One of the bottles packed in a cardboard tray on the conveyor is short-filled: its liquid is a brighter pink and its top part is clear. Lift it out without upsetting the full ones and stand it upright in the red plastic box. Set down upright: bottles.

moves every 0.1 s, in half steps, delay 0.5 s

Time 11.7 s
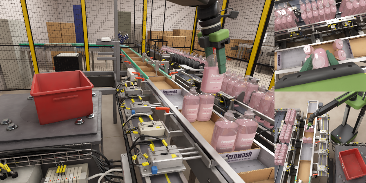C520 R574534407536593509526500403048e535472380

R355500552500476500500
R355500552501476502500
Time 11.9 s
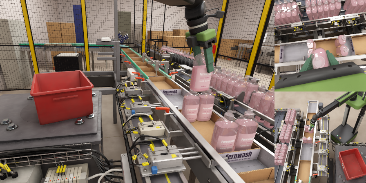C520 R563534410536593512532500405048e525472382

R355500552501476502500
R355500552500474500500
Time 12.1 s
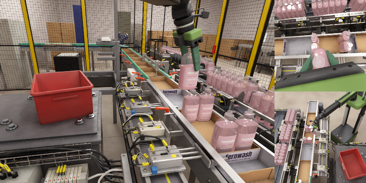C520 R552534415535593514538500408048e516472384

R355500552500474500500
R355500552500474500500
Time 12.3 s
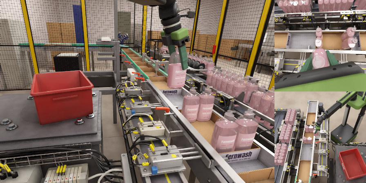C520 R540534419534593517545500411048e506472386

R355500552501474502500
R355500552501474502500
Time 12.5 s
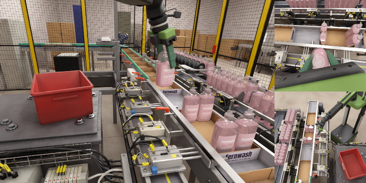C520 R529534423533593519551500414048e497472388

R355500552498476501500
R355500552498476501500
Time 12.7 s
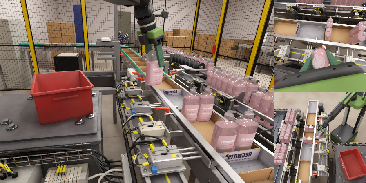C520 R517534427531593521556500417048e487472390

R355500552500476500500
R355500552501474502500
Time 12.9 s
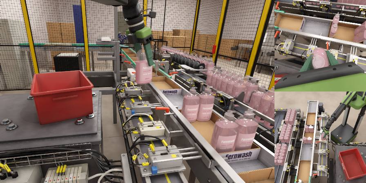C520 R506534432530593523562500422048e478472392

R354500550501474502500
R354500550501474502500
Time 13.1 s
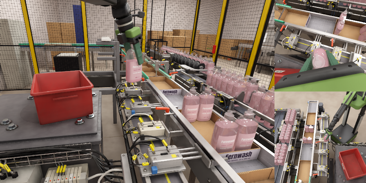C520 R494534436528593526568500426048e469472395

R354500550500474500500
R355500552500474500500
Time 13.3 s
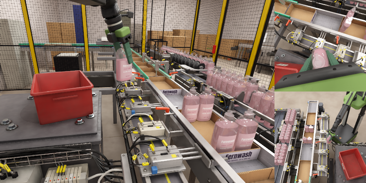C520 R483534440526593527572499431048e460472398

R355500552500476500500
R355500552501476502500
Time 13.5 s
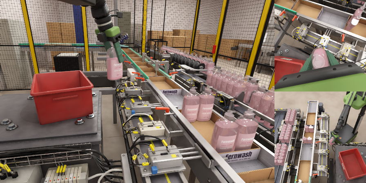C520 R471534444524593529577500436048e451472400

R352500551501474502500
R352500551501474502500
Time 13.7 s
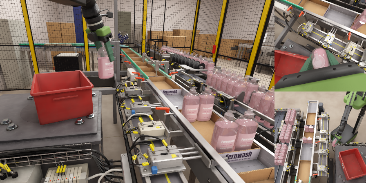C520 R460534449522593530581500442048e443472403

R354500550500474500500
R356500549500474500500
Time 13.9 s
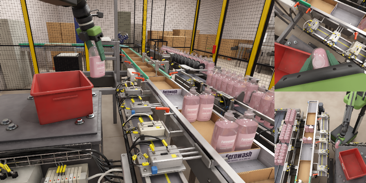C520 R448534453520593532585500448048e434472406

R358498549500476500500
R366498546501476502500
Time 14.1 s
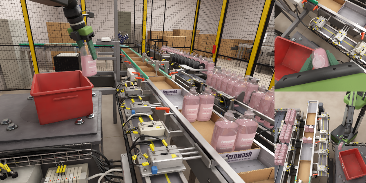C520 R437534457518593533588500453048e425472410

R388498539501480502500
R412498530501484502500
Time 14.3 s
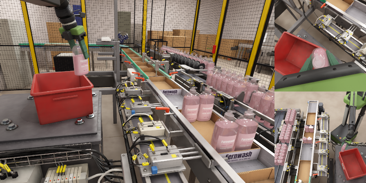C520 R425534461515593534592500460048e416472413

R442498520
R467500510
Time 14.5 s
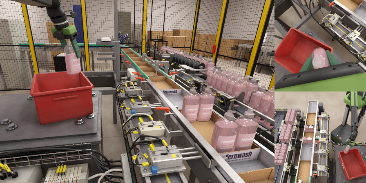C520 R413534465513593535594500466048e407472417

R485500504500498500500
hold
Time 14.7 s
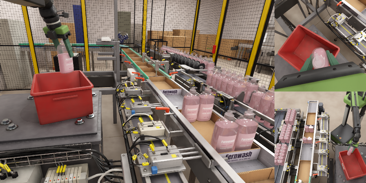C520 R402534469511593536596500472048e399472421

hold
hold
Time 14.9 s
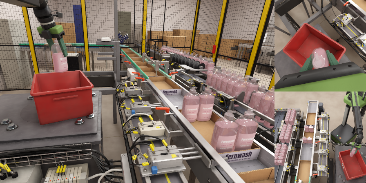C520 R394534472509593537597500477048e393472423

hold
R499504498e499506498
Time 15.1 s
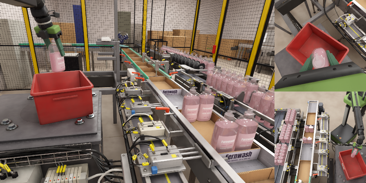C520 R391534473508593537598500479048e390472424

R499512498e499516498
R499524498e499528498
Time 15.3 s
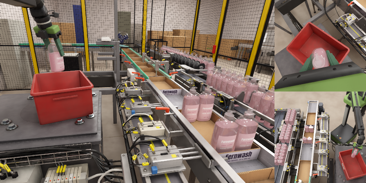C520 R390534474508593537598500479048e390472424

R500538500e500540500
R500550500e501548502
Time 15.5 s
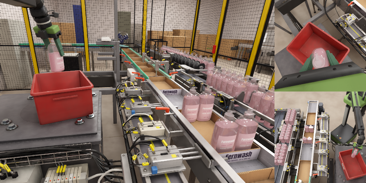C520 R390534474508593537598500480048e390472424

R500562500e501556504
R502570499e502560509
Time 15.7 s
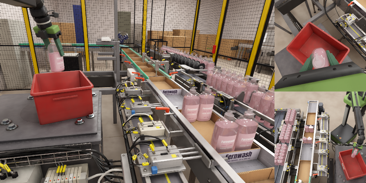C520 R390534473508593537598500480048e390472424

R502572499e503560508
R502572499e502560506
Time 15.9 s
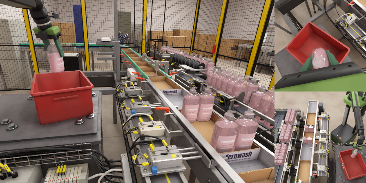C520 R390536473508593537598500480048e390474424

R500570500e500560503
R500568500e500560500
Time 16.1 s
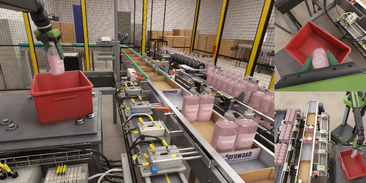C520 R390539474508593537598500480048e390477424

R500570500e501560502
R499570498e501560502
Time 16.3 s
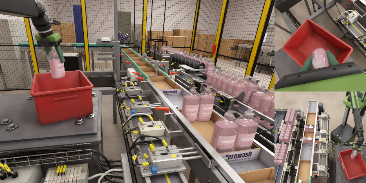C520 R390545474508593536598500479048e390482425

R499570498e501560502
R499570498e500560500
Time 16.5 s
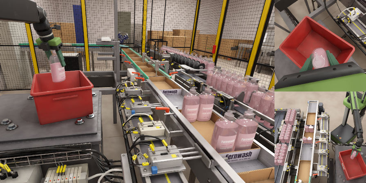C520 R390550473507593535598500479048e390487425

R502568499e500560500
R502568499e500560500
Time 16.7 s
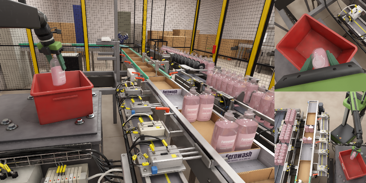C520 R390555474507593535598500479048e390492425

R502570499e501560502
R500568500e501560502
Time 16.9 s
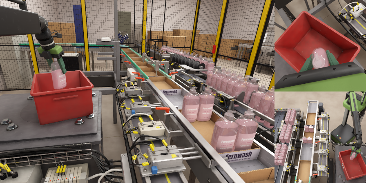C520 R390560474507593535598500479048e390497425

R500570500e501560502
R500568500e500560500
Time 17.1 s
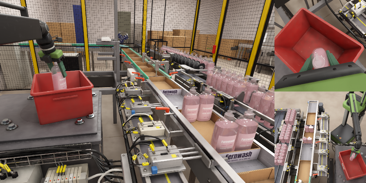C520 R390565474507593535598500480048e390502425

R499568498e501560502
R499568498e500560500
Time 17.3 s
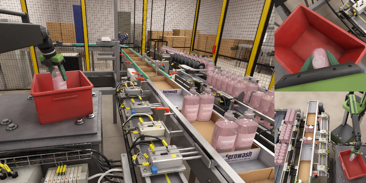C520 R390570473507593535598500480048e390507425

R499568498e500560500
R500564500e500560500
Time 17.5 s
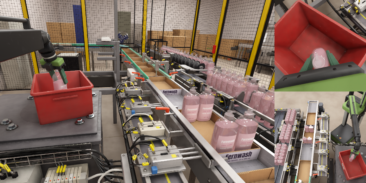C520 R390575473507593535598500479048e390512425

R502558499e499560493
R502546499e499552493
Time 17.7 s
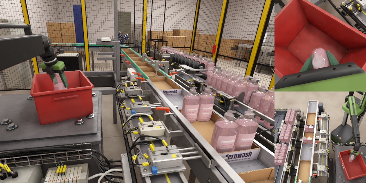C520 R390580474507593535598500480048e390517425

R500532497e499536496
R499516498e500520500
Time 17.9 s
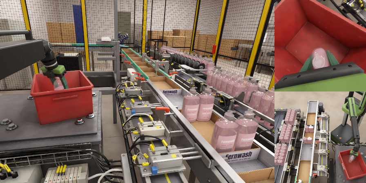C520 R390585474507593536598500480048e390522425

Re500510500
R500504500
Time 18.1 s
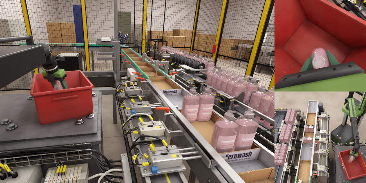C520 R390590474507593536598500480048e390527425

hold
hold
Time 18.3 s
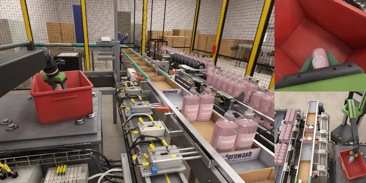C520 R390594474508593537598500480048e390532424

R501506502498500501537
hold
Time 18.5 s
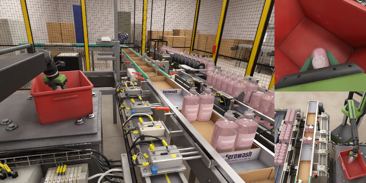C520 R390596473508593537598500479048e390534424

hold
R500500500
hold
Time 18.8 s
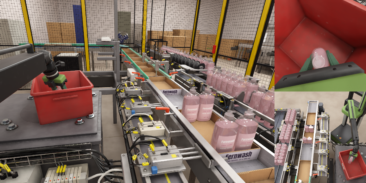C520 R390596473508592537598500479048e390534424

hold
hold
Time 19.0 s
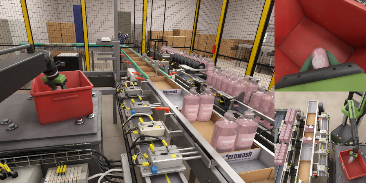C520 R390596473508593537598500479057e390534424

hold
R500498500
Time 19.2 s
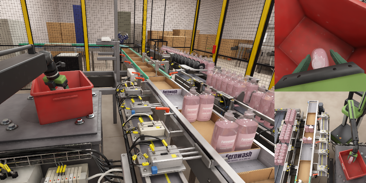C520 R390596474507593537598500479085e390534424

R500494500e499494498
R500482500e499482498
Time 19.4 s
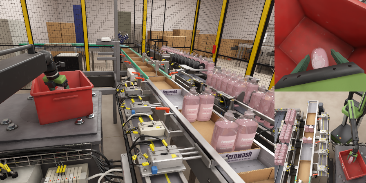C520 R390596473507593537598500479085e390534424

R500466500e499466498
R500450500e498454497
R500436500e498444494
R500428500e497440490
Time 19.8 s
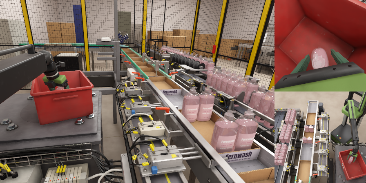C520 R390596473507593537598500479085e390534424

R500426500e498440491
R500426500e498440491
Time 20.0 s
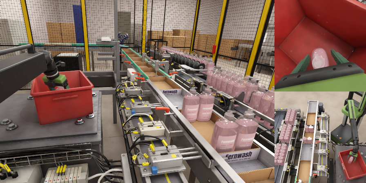C520 R390596473507593537598500479085e390533424

R500428500e499440496
R500428500e499440496
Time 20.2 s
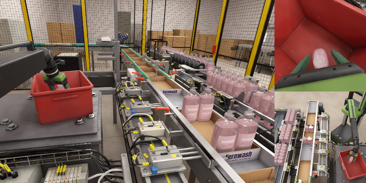C520 R390592473507593537598500479085e390530424

R500430500e499440498
R500430500e499440498
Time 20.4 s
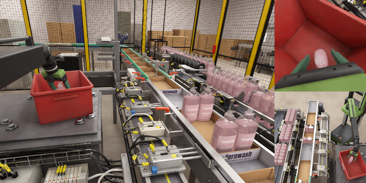C520 R390587473508592537598500479085e390525424

R500430500e500440500
R501430502e499440498
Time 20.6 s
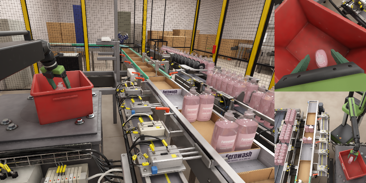C520 R390582473508592538598500479085e390520423

R501430502e499440498
R500432500e500440500
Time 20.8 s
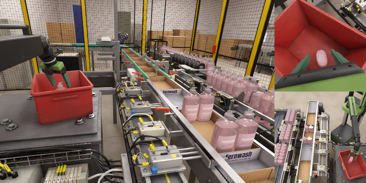C520 R390577473508592538598500479085e390515423

R500438500e501440504
R500450500e501448507
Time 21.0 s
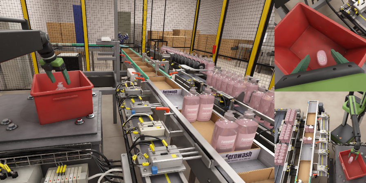C520 R390572473508592538598500479085e390510423

R500468500
hold
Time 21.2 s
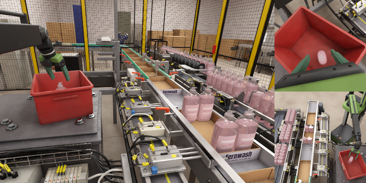C520 R390567473508592538598500479085e390505423

hold
hold
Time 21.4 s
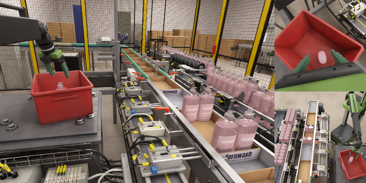C520 R390562473508592538598500479085e390500424

hold
hold
